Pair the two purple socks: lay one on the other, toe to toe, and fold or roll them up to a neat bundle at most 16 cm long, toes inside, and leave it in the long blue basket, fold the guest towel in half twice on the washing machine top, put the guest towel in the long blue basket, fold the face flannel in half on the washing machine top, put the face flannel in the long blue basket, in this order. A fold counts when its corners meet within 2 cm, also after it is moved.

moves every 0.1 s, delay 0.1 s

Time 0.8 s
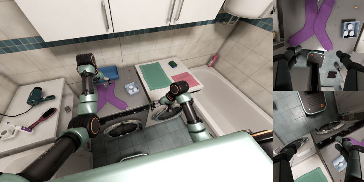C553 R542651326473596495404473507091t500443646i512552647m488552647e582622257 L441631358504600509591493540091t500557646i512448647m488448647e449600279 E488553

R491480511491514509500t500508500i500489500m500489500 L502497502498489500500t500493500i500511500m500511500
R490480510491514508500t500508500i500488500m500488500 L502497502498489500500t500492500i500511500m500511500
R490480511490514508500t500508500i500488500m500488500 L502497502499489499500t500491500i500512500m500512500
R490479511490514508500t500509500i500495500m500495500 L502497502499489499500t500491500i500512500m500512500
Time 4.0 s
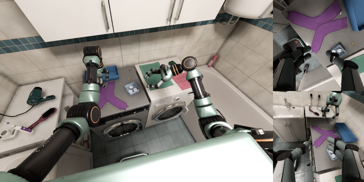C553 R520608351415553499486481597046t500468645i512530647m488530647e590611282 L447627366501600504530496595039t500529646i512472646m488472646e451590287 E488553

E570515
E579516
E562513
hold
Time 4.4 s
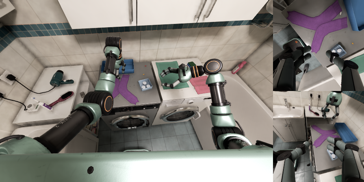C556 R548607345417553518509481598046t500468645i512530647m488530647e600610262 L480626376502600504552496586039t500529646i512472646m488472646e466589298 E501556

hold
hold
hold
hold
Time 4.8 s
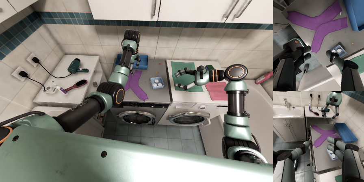C557 R562607339420553528521481596046t500468645i512530647m488530647e603609250 L498625379502600503562496579039t500529646i512472646m488472646e474588303 E508557

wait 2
R499501499 L498501499
R499505499e499507501 L498505499e500505501
R499511499e499513502 L499512498e500512501
R499517499e499519501 L499518498e500517501
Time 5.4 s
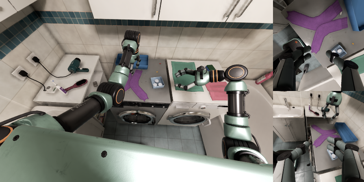C557 R562607339420553529521480596046t500468645i512530647m488530647e603608250 L498626379502600503562496579039t500529646i512472646m488472646e474588303 E509557

R499522499e498521500 L499522499e500519501
R499525499e497522499 L499525499e499520501
R498523499e498522500 L499523499e500520501
R498519499e499521501 L499519499e500519501
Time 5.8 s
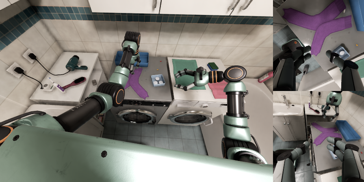C557 R562609339420553529522481596046t500468645i512531647m488530647e603609249 L498628378502600503562496579039t500529646i512472646m488472646e474588303 E509557

R499518498e499521502 L498518499e500519501
R499519498e499521502 L499520499e500519501
R499520499e499522502 L499521499e500520501
R499521499e499522502 L499520499e500520501
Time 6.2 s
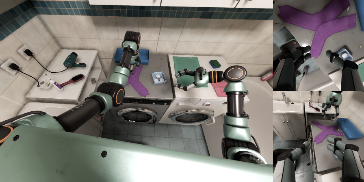C557 R562608339420553529521481596046t500468645i512530647m488530647e603609249 L498627379502600503562496579039t500529646i512472646m488472646e474588303 E509557

R499520499e499522502 L499519499e500520501
R499520499e499522501 L499520499e500520501
R499521499e499522502 L499521499e500520501
R499520499e499521502 L499520499e500520501
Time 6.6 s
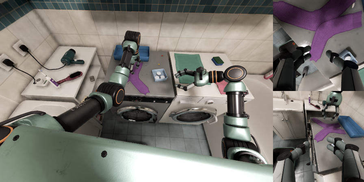C557 R562608339420553529521481596046t500468645i512530647m488530647e603609249 L498627379502600503562496579039t500529646i512472646m488472646e474588303 E509557

R499520499e499521502 L499520499e500520501
R499519499e499521502 L498520499e500520501
R499516499e500520502 L498517499e500519501
R499510499e500517503 L499511499e501515502
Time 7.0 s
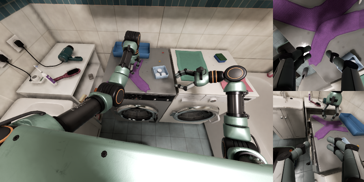C557 R562608339420553529521481596046t500468645i512530647m488530647e603609249 L498627379502600503562496579039t500529646i512472646m488472646e474588303 E509557

R499505499
hold
hold
hold
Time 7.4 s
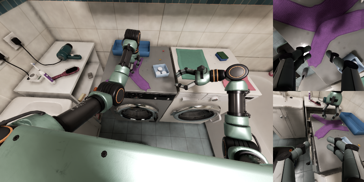C557 R562607339420553529521481596046t500468645i512531647m488530647e603609250 L498625379502600503562496579039t500529646i512472646m488472646e474588303 E509557

hold
hold
B505499501
B514496503
L499500500 B526493506
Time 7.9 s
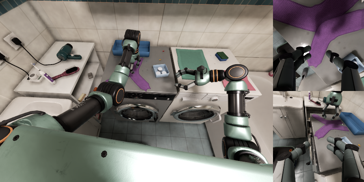C557 R562607339420553529521480596046t500468645i512530647m488530647e603609251 L499625379502600503562496579039t500529646i512472646m488472646e474588304 E509557

B537490508
B546487510
B553485511
B556485512
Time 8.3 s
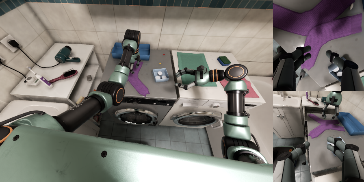C557 R562607340420553529521480596046t500468645i512530647m488530647e603609251 L499626379502600503562496579039t500529646i512472646m488472646e475588304 E509557

B556485512
B555486512
B550487511
B543489510
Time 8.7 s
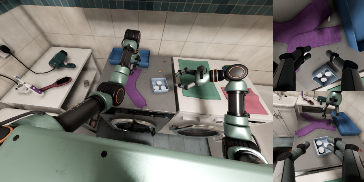C557 R562607339420553529521481596046t500468645i512531647m488530647e603609250 L498626379502600503562496579039t500529646i512472646m488472646e474588303 E509557

B534490508
B524493505
B512497502
L498498496501500500500
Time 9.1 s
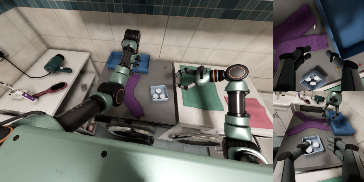C558 R561607338420553528521481596046t500468645i512531647m488530647e603609248 L498626378502600503562496579039t500529646i512472646m488472646e474589301 E509557

hold
hold
hold
hold
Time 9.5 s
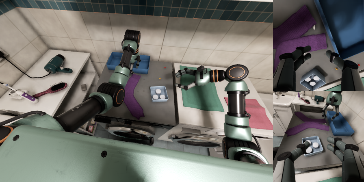C557 R562606339420553529521480596046t500468645i512530647m488530647e603609250 L498625379502600504562496578039t500529646i512472646m488472646e475589303 E509557

hold
hold
hold
hold
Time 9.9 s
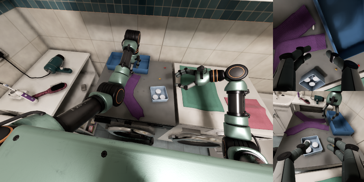C557 R562607339420553529521481596046t500468645i512531647m488530647e603609250 L498626379502600504562496579039t500529646i512472646m488472646e474589303 E509557

L499503499t500501500i500499500m500499500
L499522498499499501500
L499542497497499501500
L499547496497499501500
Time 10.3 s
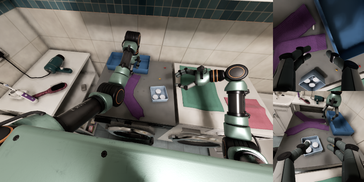C557 R562607339420553529521481596046t500468645i512530647m488530647e603609250 L498630379501600503561497579040t500530646i512472646m488472646e474589303 E509557

L498542497498499501500
L499529498
L499519498
L499509499
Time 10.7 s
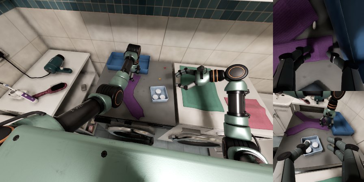C557 R562607339420553529521481596046t500468645i512531647m488530647e603609250 L498647378500600499560501580041t500530646i512472646m488472646e473591302 E509557

hold
Li500499501m500499501
Lt500501500
Lt500496500i500503501m500503501
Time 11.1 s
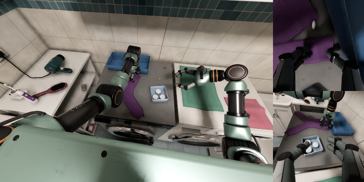C557 R562607339420553529521480596046t500468645i512530647m488530647e603609251 L498649379500600500560500580041t500529645i512472646m488472646e473591303 E509557

Lt500489500i500511500m500511500
Lt500489500i500512500
Lt500490500i500511500m500511500
Lt500490497i500507498m500507498
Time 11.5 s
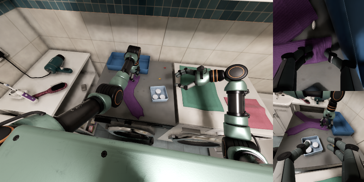C557 R562607339420553529521480596046t500468645i512530647m488530647e603609251 L498649379500600500560500580026t500522645i512479646m488478646e473590303 E509557

Lt500481492i500514495m500514495
L499504497t500474487i500520492m500520492
hold
Lt500486493i500512496m500512496
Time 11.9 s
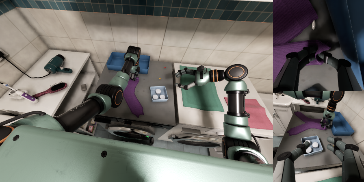C557 R562607339420553529521481596046t500468645i512530647m488530647e603609250 L498649378500600500560500580000t500507640i512491643m488490643e473591302 E509557

Lt500490496i500509498m500509498
Lt500493498i500506499m500506499
Lt500496500i500504500m500503500
Lt500494498i500505499m500505499
L499501498t500485492i500512495m500512495
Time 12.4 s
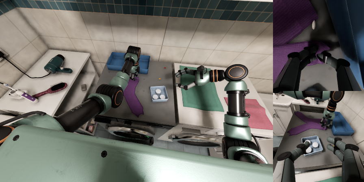C557 R562607339420553529521480596046t500468645i512530647m488530647e603609251 L498649378500600500560500580000t500507642i512491644m488491644e473591303 E509557

Lt500481489i500516493m500516493
Lt500480489
Li500516493m500516493
Li500517492
hold
Lt500480488m500517492
L499498499500500499500
L499494498501500497500
L496485494503501493500
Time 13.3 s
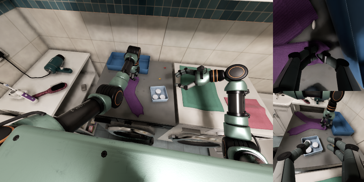C557 R562607339420553529521481596046t500468645i512531647m488530647e603609250 L498649378500600500560500580000t500506642i512492645m488492644e473591302 E509557

L493476488505503490500
L492471485507503488500
L491467483509503487500
L489463481511504487500
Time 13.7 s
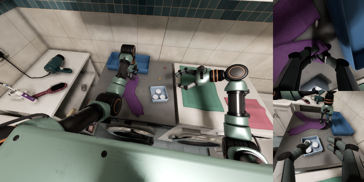C557 R562607339420553529521481596046t500468645i512531647m488530647e603609250 L497640374514599507562486577000t500506642i512492645m488492644e470600295 E509557

L489461479513506488500
L489461480514507491500
L488461480515508493500
L488463480516509496500
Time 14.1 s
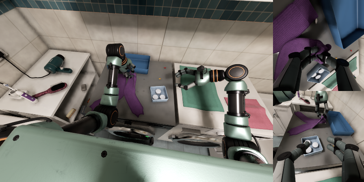C557 R562607339420553529521481596046t500468645i512530647m488530647e603609250 L493624366531592523563462568000t500506642i512492645m488492644e465610284 E509557

L488466481516510499500
L488469483515511500500
L488472484515511501500
L488474485515512502500
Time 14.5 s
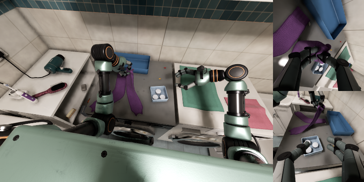C557 R562607339420553529521481596046t500468645i512530647m488530647e603609250 L488610359538584539570446547000t500506642i512492645m488492644e462615278 E509557

L488475486514513503500
L488477487513513503500
L488477486512514504500
L488477486511514505500
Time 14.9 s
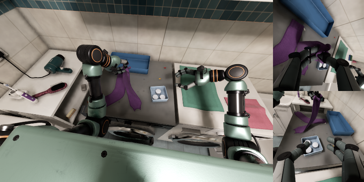C557 R562607339420553529521481596046t500468645i512531647m488530647e603609250 L483599353543576549579442521000t500506642i512492645m488492644e453617276 E509557

L488475486511515505500
L487475486511515505500
L487476486510515506500
L487476486509516506500
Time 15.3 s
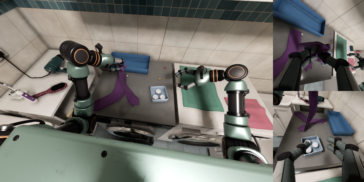C557 R562607339420553529521481596046t500468645i512531647m488530647e603609250 L479589348548571551585447494000t500506642i512492645m488492644e437615280 E509557

L487476487508516507500
L486477487507515508500
L486480487506515508500
L486482487505514509500
